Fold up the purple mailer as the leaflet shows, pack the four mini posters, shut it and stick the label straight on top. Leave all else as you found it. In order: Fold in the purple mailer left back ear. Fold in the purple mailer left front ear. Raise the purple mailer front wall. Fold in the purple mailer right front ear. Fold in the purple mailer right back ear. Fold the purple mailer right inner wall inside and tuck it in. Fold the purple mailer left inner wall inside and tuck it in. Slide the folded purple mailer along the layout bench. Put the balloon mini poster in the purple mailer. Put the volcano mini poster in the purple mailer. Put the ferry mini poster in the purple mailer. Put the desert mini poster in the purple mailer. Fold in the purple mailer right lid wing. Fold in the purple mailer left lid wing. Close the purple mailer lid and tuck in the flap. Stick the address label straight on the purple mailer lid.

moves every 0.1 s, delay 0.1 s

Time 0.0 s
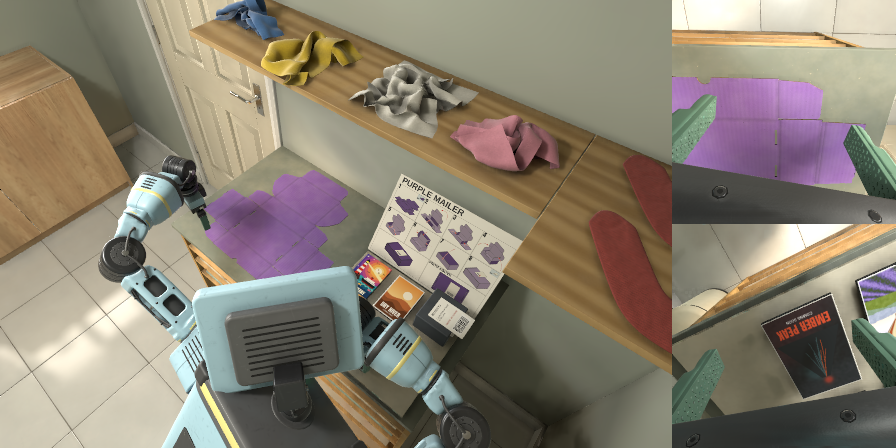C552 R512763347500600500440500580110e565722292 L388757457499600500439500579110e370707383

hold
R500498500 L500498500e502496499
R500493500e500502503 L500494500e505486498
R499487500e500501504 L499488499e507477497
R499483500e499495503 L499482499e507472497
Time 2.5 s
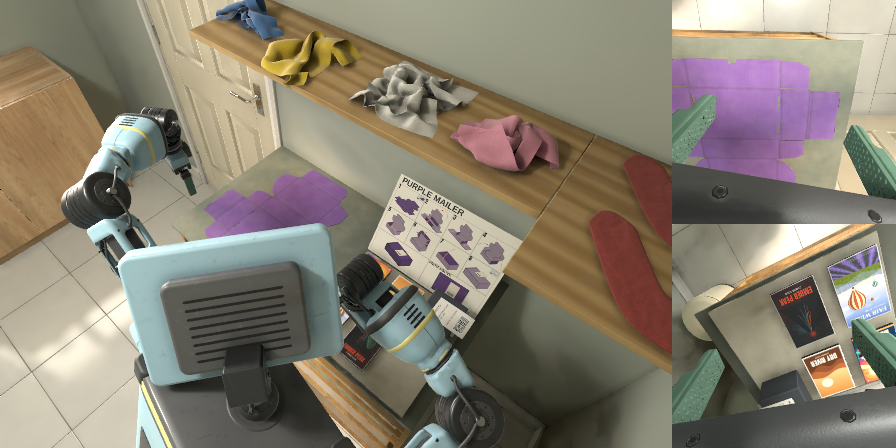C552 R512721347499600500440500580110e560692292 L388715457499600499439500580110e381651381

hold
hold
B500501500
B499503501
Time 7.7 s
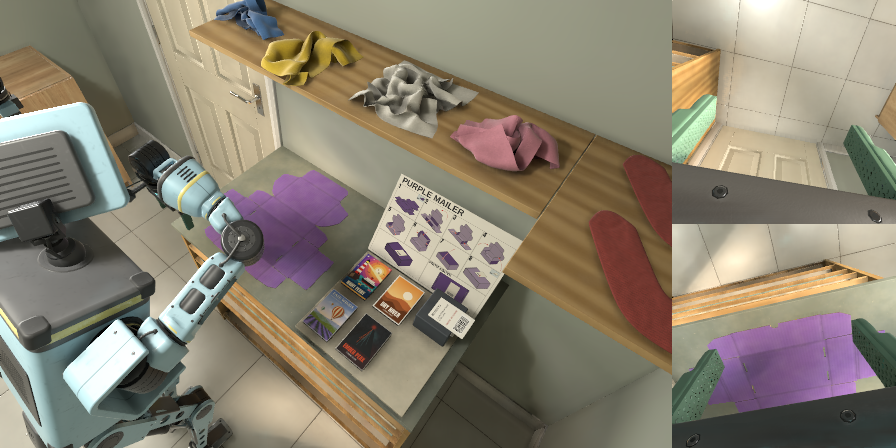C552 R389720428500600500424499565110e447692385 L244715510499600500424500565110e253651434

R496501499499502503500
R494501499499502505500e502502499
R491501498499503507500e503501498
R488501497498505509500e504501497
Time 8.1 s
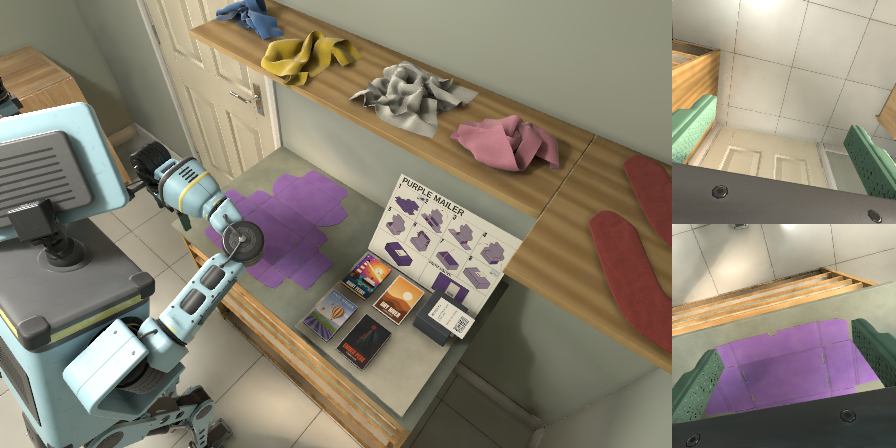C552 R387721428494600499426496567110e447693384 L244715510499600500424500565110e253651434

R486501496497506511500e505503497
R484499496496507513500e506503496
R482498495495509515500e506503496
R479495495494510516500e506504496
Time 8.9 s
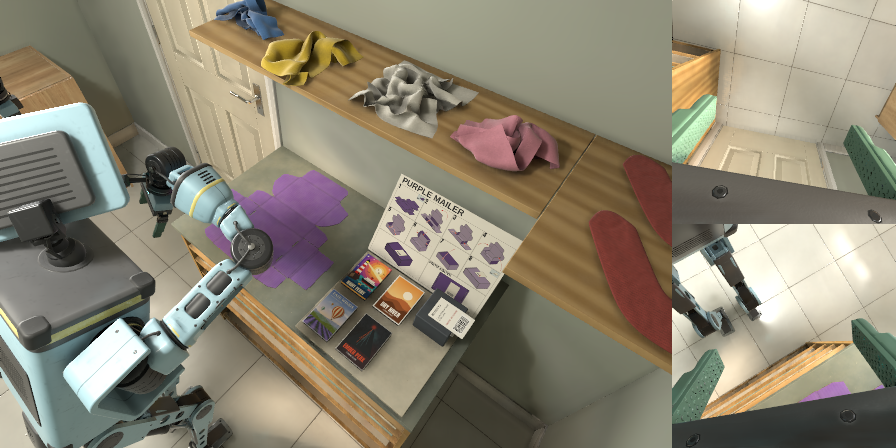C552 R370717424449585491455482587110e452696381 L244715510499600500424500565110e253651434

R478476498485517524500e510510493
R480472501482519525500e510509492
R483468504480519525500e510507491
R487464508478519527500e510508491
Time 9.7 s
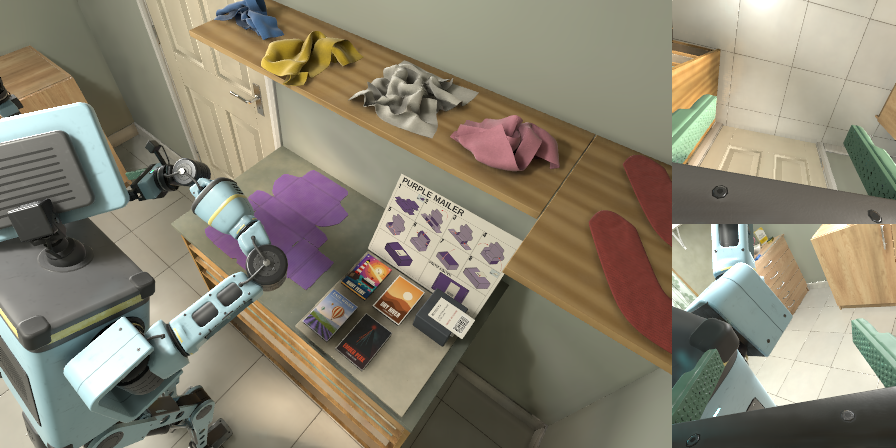C552 R359688430402519504510533594110e461702374 L244715510499600500424500565110e253651434

R523464533465520531500e510510488
R531472537464520532500e510511488
R538479540463519532500e510511487
R545488541462518533500e509511488
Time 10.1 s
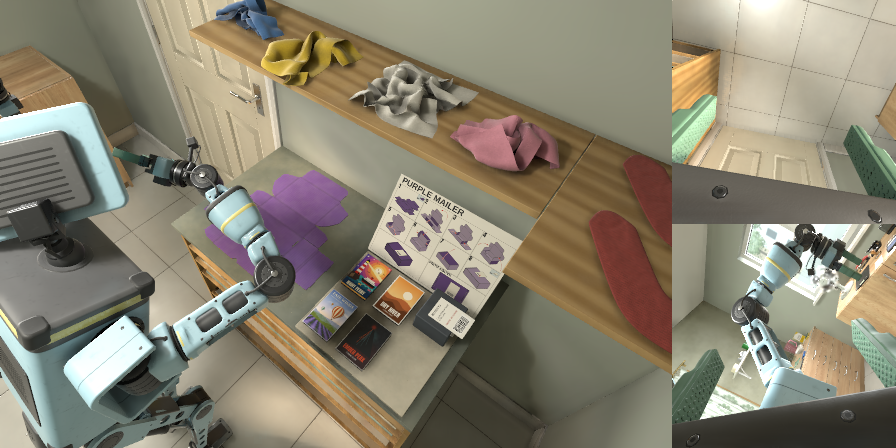C552 R370674445408482534506581558110e465706369 L244715510499600500424500565110e253651434

R551497542462518533500
R556510541461518534500
R558520537461518534500
R559532532461518534500
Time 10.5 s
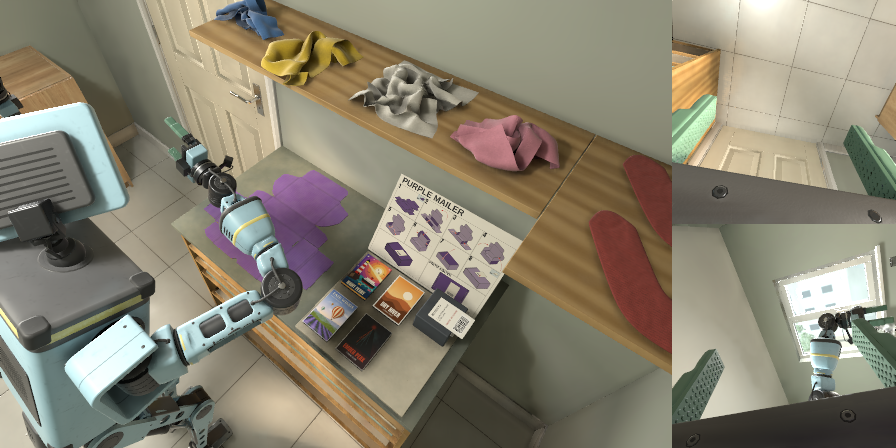C552 R393675463435472571467594506110e469710363 L244715510499600500424500565110e253651434

R558541525462519534500
R556550517463519533500
R557553512467520529500
R560551509471523523500e504512490
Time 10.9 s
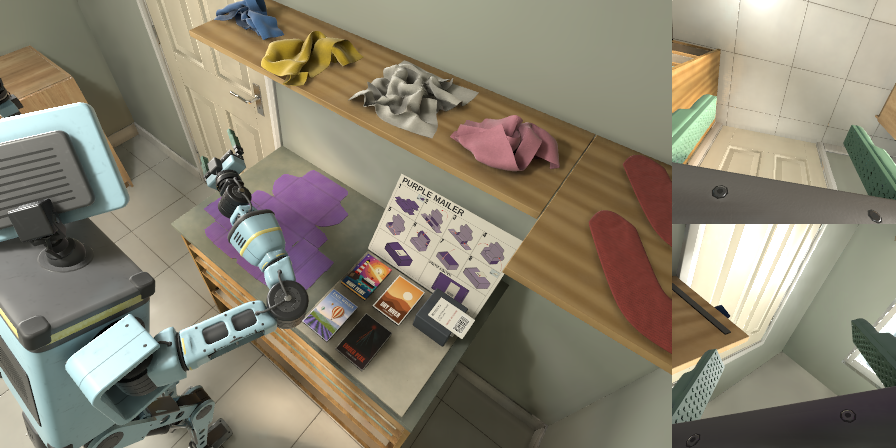C552 R419694473468496595422558476110e473714356 L244715510499600500424500565110e253651434

R560551503474524519500
R556551496475523517500
R552550489476522517500
R546549482477522516500e502508493
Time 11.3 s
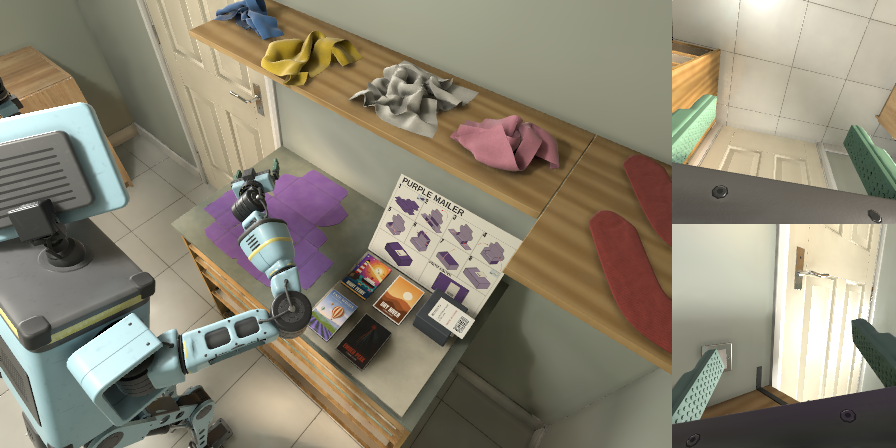C552 R445717473498529596403524491110e474718352 L244715510499600500424500565110e253651434

R541549477477521515500e501510493
R535546473478519514500e501507494
R530542469479519513500e502504493
R525540467479518511500e501506494
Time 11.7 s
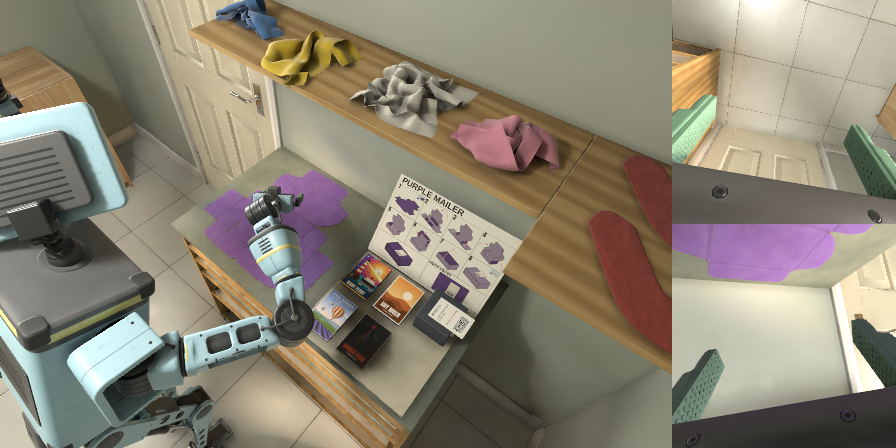C552 R462738462515561578402502518110e475722348 L244715510499600500424500565110e253651434

R520534467481516510500e501506495
R517531467482515510500e501505495
R514527467483514509500e501504495
R511522468485512508500e501503495
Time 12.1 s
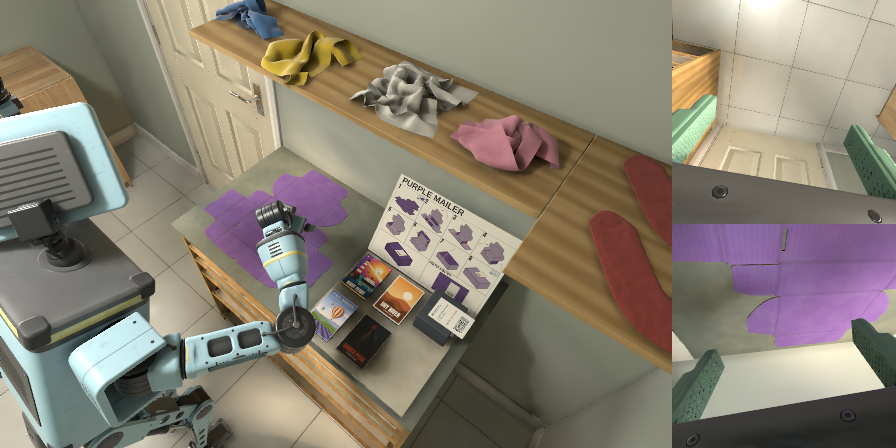C552 R471753447519583553409495542110e476725345 L244715510499600500424500565110e253651434

R508521469485511507500e501504496
R506516472487510506500e500503497
R505513475489508505500e500502497
R504510479490507504500e500502498
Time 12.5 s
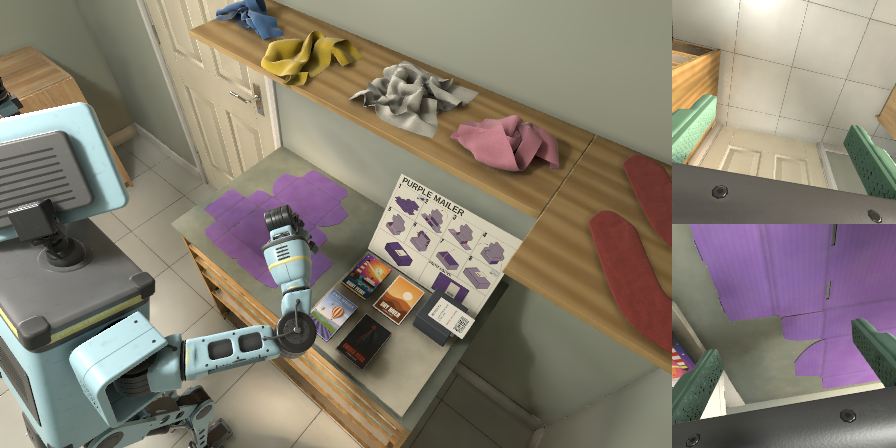C552 R474761434517593531418496557110e476726343 L244714510500600500424500565110e253651434

R502510482491506503500
R501506486493504502500
R501504489495503502500
R501502493497502502500
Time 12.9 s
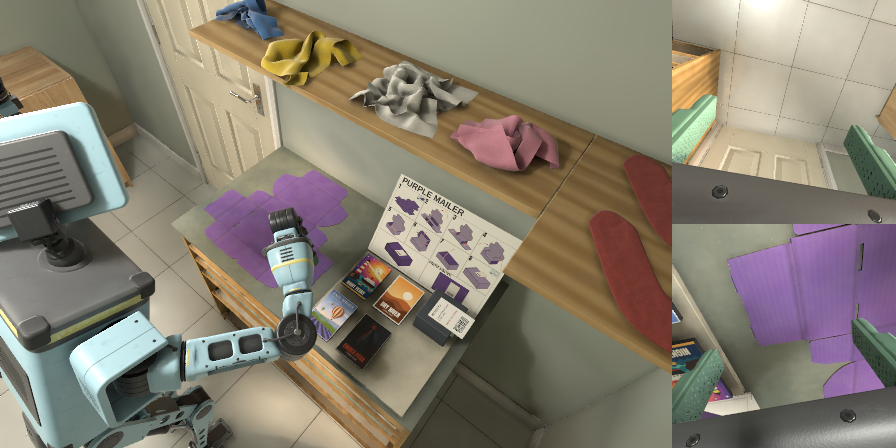C552 R475765426514597518423499564110e476727342 L244715510499600500424500565110e253651434

R500501496498502501500
R500501498499501500500
hold
hold
hold
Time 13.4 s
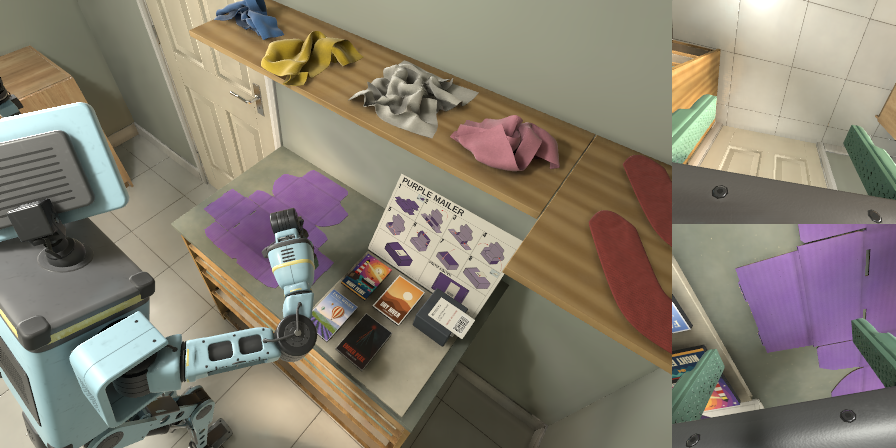C552 R475766425514598516424500565110e477727341 L244715510499600500424500565110e253651434

L501501500
L503503502501501498500
L506506505502502495500
L510510507504504493500e493506501
L514514510505505490500e492508501
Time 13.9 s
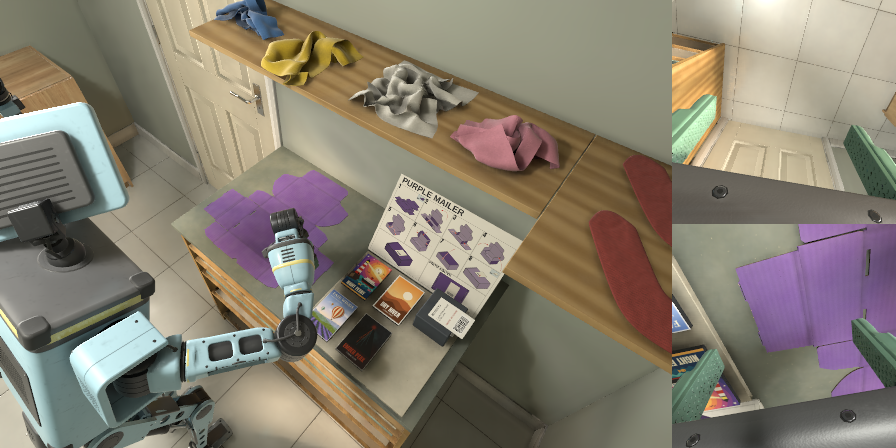C552 R475766425514598516424500565110e477727341 L246716512504600502426502567110e252652434

L520516512507506487500e489511502
L525517515509507485500e486515501
L529517517510507483500e484518502
L534516519512507481500e483520503
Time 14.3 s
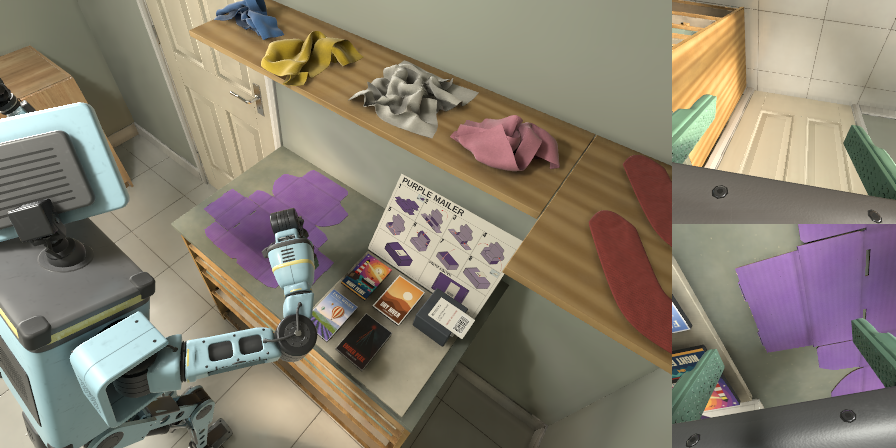C552 R475766425513598516424500565110e477727341 L256724518525596512434508574110e247657435

L539514522514507479500e483523504
L543511524516505478500e483527506
L547507525517504476500e483530507
L549502526518502476500e485532509
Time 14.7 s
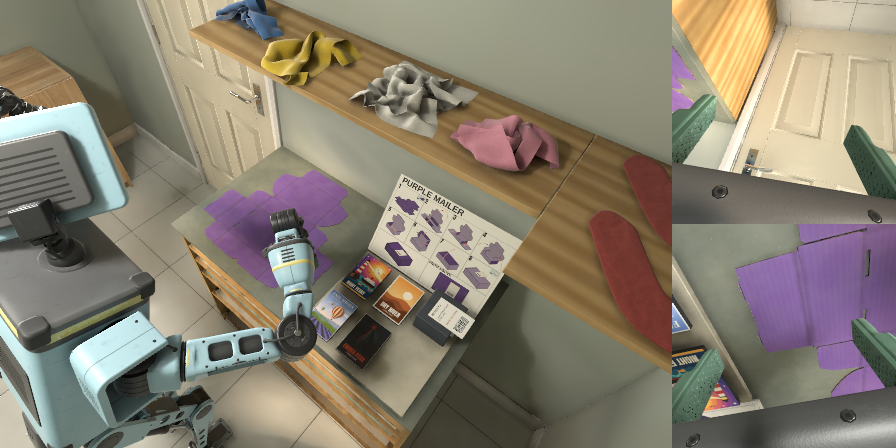C552 R475766425513598516424500565110e477727341 L274730528556578528444510582110e240667437

L550497527518500476500e487534510
L551494527517498476500e490537513
L550491526515495477500e493537514
L551491524513493479500e497539516
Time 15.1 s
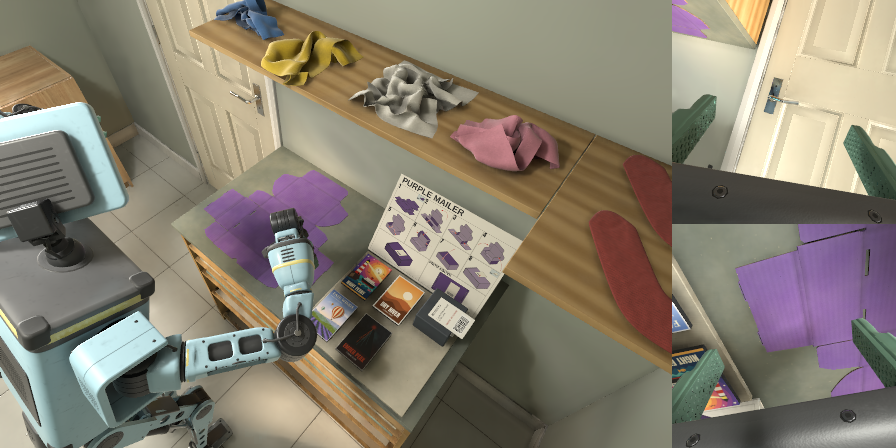C552 R475765425514598516424500565110e477727341 L296728539578544545447508585110e235682442

L551490522511491481500e502539520
R500500500 L552491519507491483500e506538521
L554493515503491486500e511536523
L556499510499491489500e516534525
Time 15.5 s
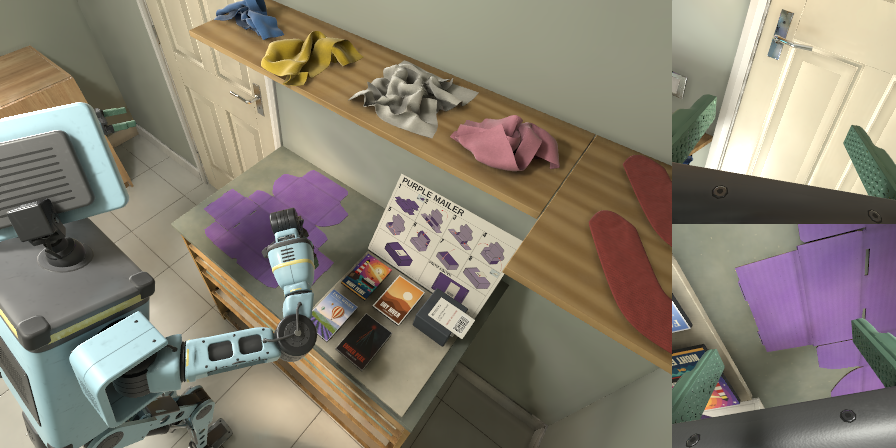C552 R475765425514598516424500565110e477727341 L318724549579515559439512579110e235698450

L555504507495492493500
L552511507492493498500
L547519508489493502500
L542527508486493505500
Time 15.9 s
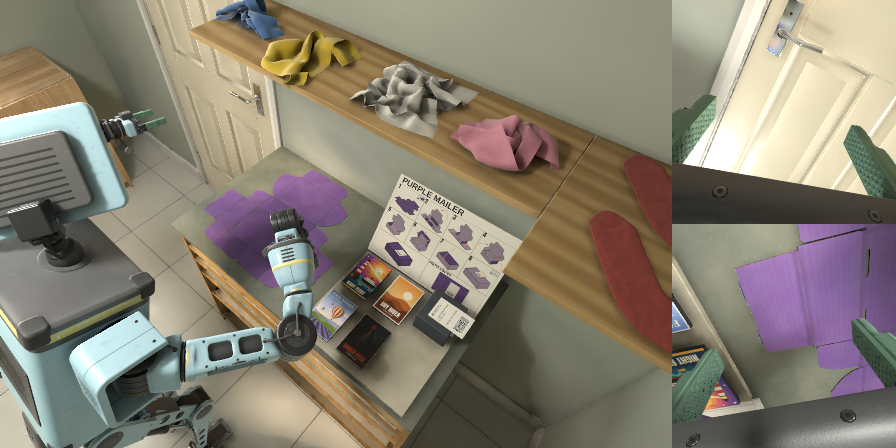C552 R475765425514598516424500565110e476727341 L342728552573515567432524569110e244712462

L538533506484493508500
L536537502484493510500e537514523
L536535496484495511500
L536532490484497512500
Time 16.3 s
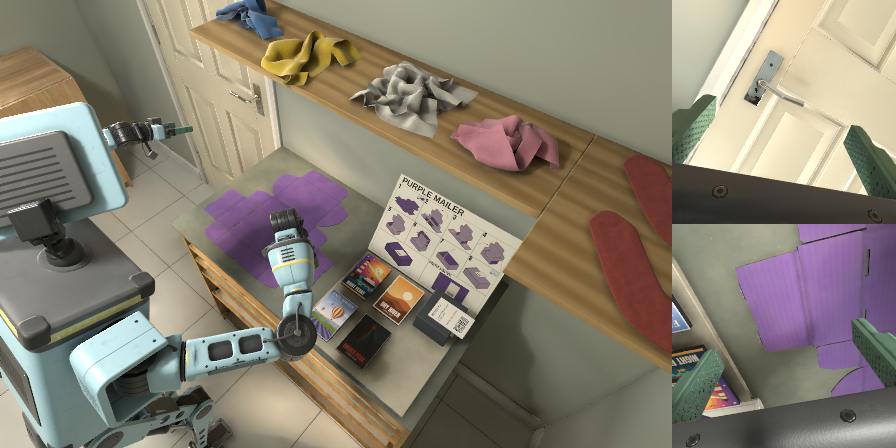C552 R475765425514598516424500565110e477727341 L358743554562540567422529555110e259720472

L535530483484500513500
L534526477485502514500
L533522473486503515500
L530518470487504515500
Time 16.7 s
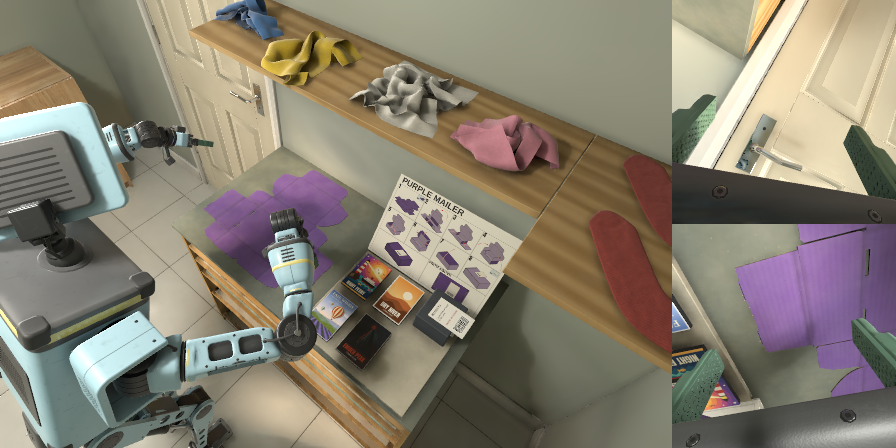C552 R475765425514598516424500565110e477727341 L374755546552566554417525549110e276724479

L527514468488505515500
L524511467488506515500
L521507467490506514500
L518504468491506513500
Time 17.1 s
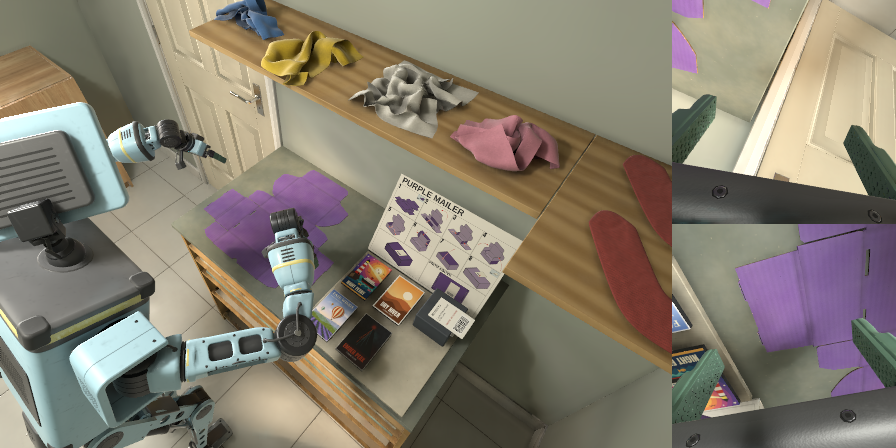C552 R475765425514598516424500565110e477727341 L386761532538585537416515552110e292724483

L514502470492506513500
L512500472493507512500
L509499475494506510500
L507498479495505509500
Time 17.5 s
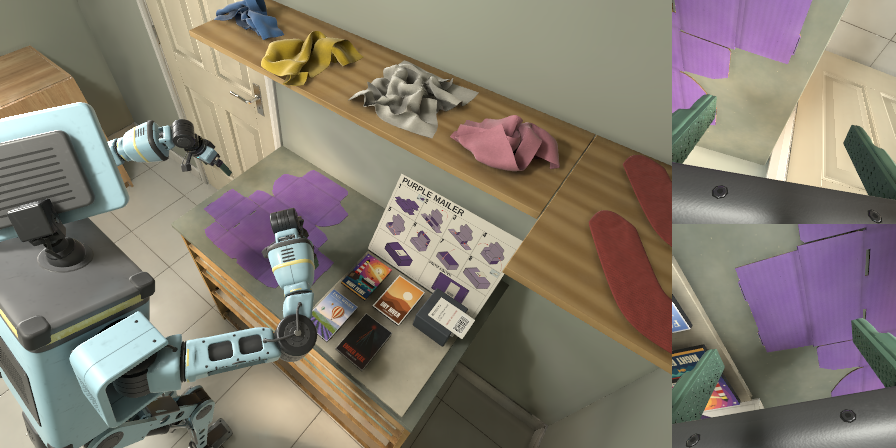C552 R475765425514598516424500565110e476727341 L392762519525594524419506559110e305722484

L505498482496505508500
L504497485497504506500
L503498489498503505500e509493500
L502499493499502504500
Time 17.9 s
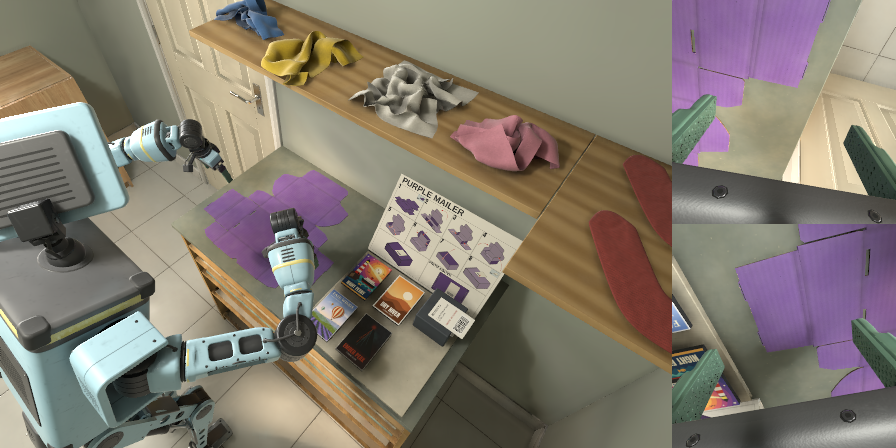C552 R475766425514598516424500565110e476727341 L394761512516597517423501564110e312720484

L501499496
hold
hold
hold
R502502502500500500496 L501502501500500500496
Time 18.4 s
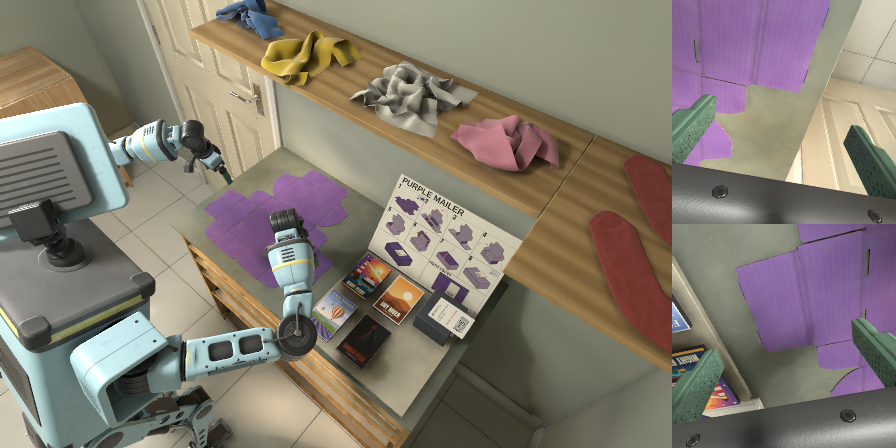C552 R475765425514598516424500565110e477727341 L394760510513598516424500565110e313718484

R504504504501500499485 L502505502500500499485
R507508507502500499500 L504509504501500498500
R510511510502500498481 L506512506503500498481
R514515515503499497500 L509517508504500497500
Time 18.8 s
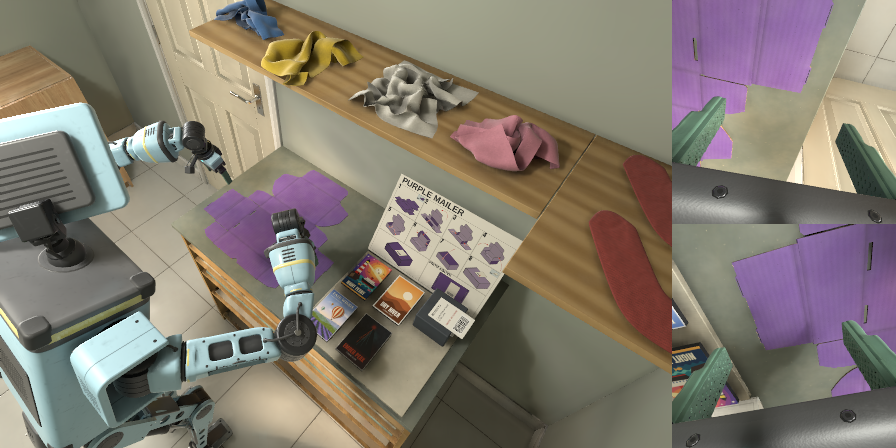C552 R477767427514597517424500565095e476728342 L395763511515597517424500565095e313720484

R517518518504499497475 L510521510504500496475
R519520519504500496500 L511523510504500496500
R520520520504500496475 L512523511504500496475
R520520519505500496500 L511523511505500496500
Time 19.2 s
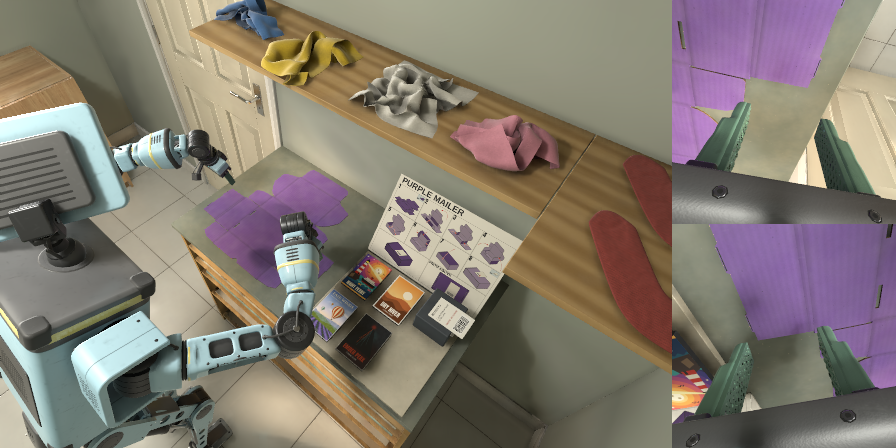C552 R484775434519596522424500565056e474731346 L400771515519595523424500565056e315724483

R519520519505500496475 L510523511505500496475
R519519519505500496500 L511523510504501496500
R519519520505499496483 L511523510504501496477
R518519518504499497500 L510521509504500496500
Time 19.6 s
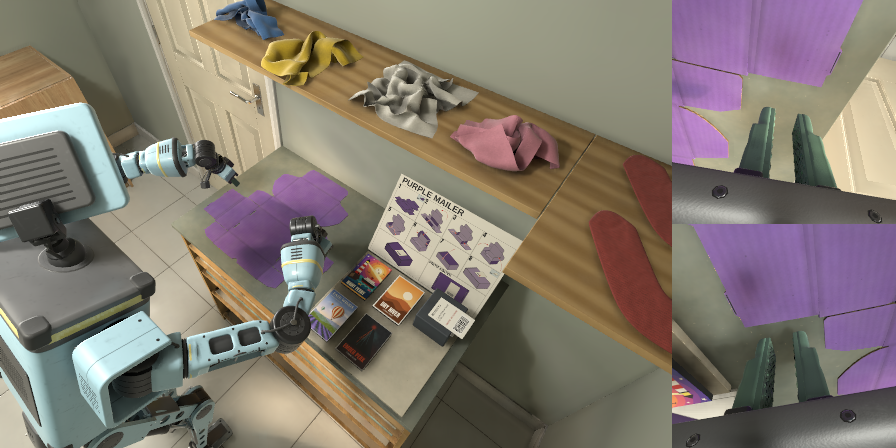C552 R493784442524593528424500565017e471735351 L404782520525593529424500565017e317730481

R514516514503500497495 L508518507504500497500
R509513510 L505515505503500498500e503504498
R505512505502500499500 L502513503
R502512502 L501511501
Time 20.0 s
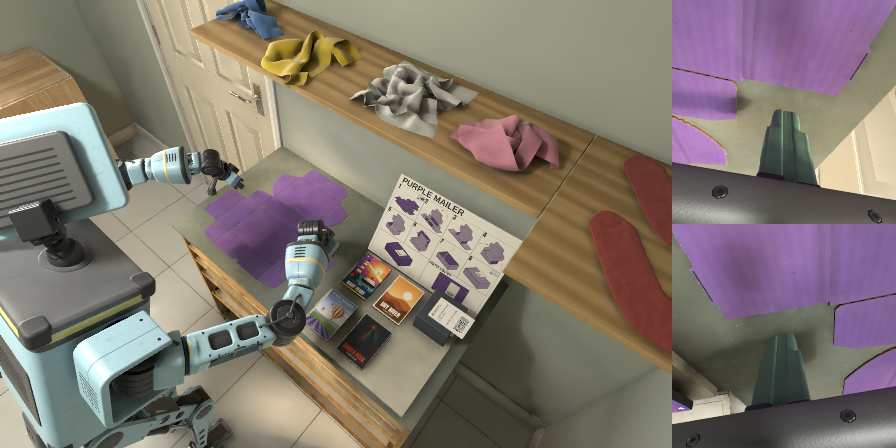C552 R499791449527591532423500564000e468738356 L408790523529590533424500566000e320733480

R501511500e499501501 L500511499
R500511500 L500507500
hold
hold
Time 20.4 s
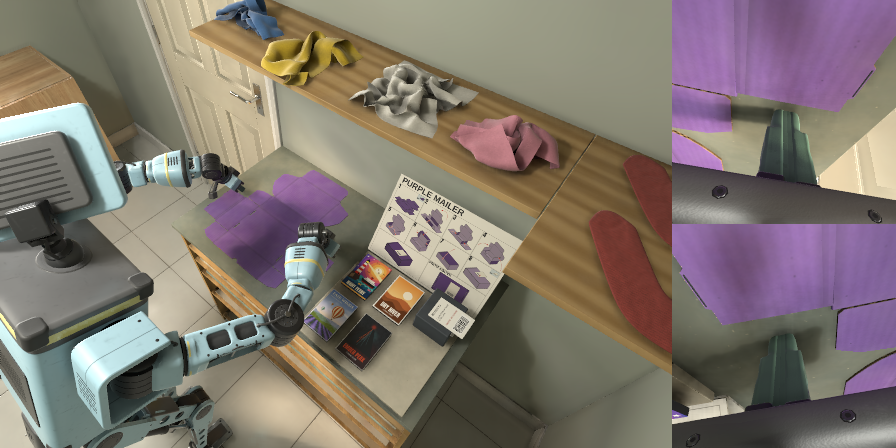C552 R499793449528590534423500564000e468738356 L408793523529589534424500565000e320735479

R499507499 L500503500
R498503497 L499502498
R495502494 L496502495
R491502490 L492502491
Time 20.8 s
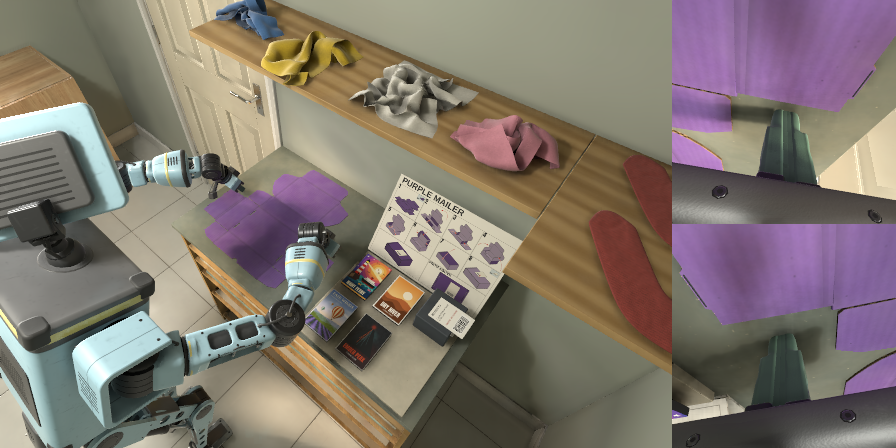C552 R499793449528590534423500564000e468738355 L408793523529589534424500565000e320735479

R488502486 L488502486
R487502484 L486502484
R486502483 L486502484
R486502483 L486502484
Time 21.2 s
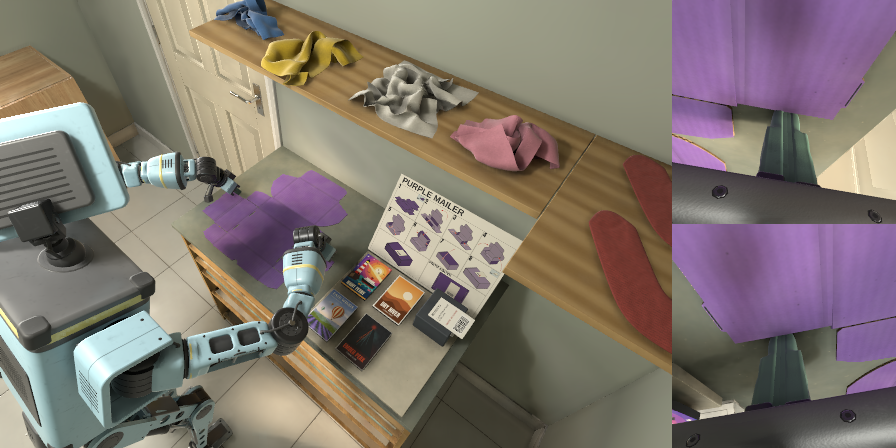C552 R495793445528590534423500564000e470739350 L404793518530589534424500566000e314735480

R485502482 L484502483
R483502480 L482502481
R483502479 L482502480
R483502479 L482502479e481498501
